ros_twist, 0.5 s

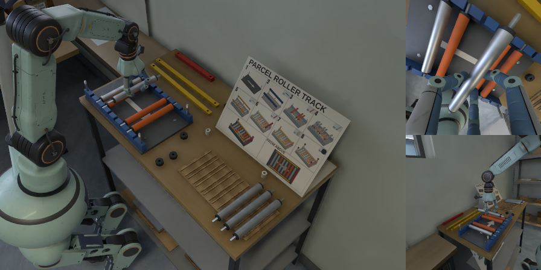R 324 177 127, 1 0 -100, 27 -96 0, 34, tips 0 -20 147, 22 15 148, -23 15 148. Base. Camera 83 -930 1108, 28 60 -75, 90 -43 0

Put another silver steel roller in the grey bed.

twist: {linear: {x: -0.071, y: 0.249, z: -0.066}, angular: {x: 0.00, y: 0.00, z: 0.00}}
gripper: {position: 0.019}
thumb: {thumb_x: 0.000, thumb_y: 0.000, thumb_z: 0.000}
index: {index_x: 0.000, index_y: 0.000, index_z: 0.000}
middle: {middle_x: 0.000, middle_y: 0.000, middle_z: 0.000}
cmd_vel: {linear: {x: 0.000, y: 0.000}, angular: {z: 0.000}}
